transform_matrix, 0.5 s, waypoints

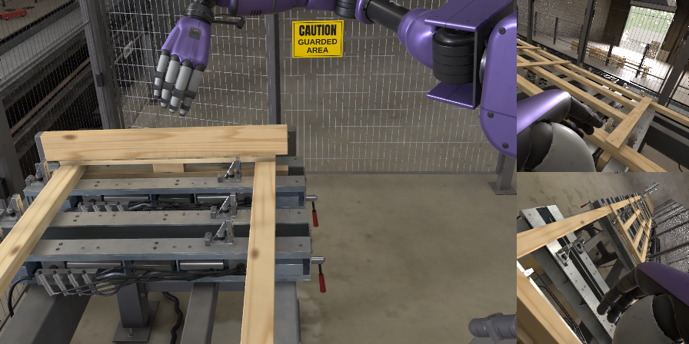R 394 -1047 1042, 27 -26 -93, 66 75 -2, 85, tips 26 26 218, 36 138 220, 7 137 220, -21 138 213, -48 142 191. L 753 51 1042, 9 -77 -64, -100 -8 -4, 168, tips 26 18 216, 37 -182 218, 7 -183 219, -22 -184 213, -49 -181 180. Camera 1272 261 1615, -59 -66 -47, -73 68 -4
right matrix: -0.703 0.659 0.267 0.394 0.606 0.752 -0.260 -1.047 -0.372 -0.021 -0.928 1.042; gripper: 0.085; thumb: 0.026 0.026 0.218; index: 0.036 0.138 0.220; middle: 0.007 0.137 0.220; ring: -0.021 0.138 0.213; little: -0.048 0.142 0.191
left matrix: 0.025 -0.996 0.088 0.753 -0.636 -0.084 -0.767 0.051 0.771 -0.037 -0.636 1.042; gripper: 0.168; thumb: 0.026 0.018 0.216; index: 0.037 -0.182 0.218; middle: 0.007 -0.183 0.219; ring: -0.022 -0.184 0.213; little: -0.049 -0.181 0.180

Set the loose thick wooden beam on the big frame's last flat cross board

right matrix: -0.706 0.656 0.266 0.388 0.609 0.755 -0.243 -1.042 -0.360 -0.009 -0.933 1.056; gripper: 0.086; thumb: 0.026 0.025 0.218
left matrix: 0.025 -0.996 0.090 0.754 -0.637 -0.085 -0.766 0.051 0.771 -0.039 -0.636 1.042
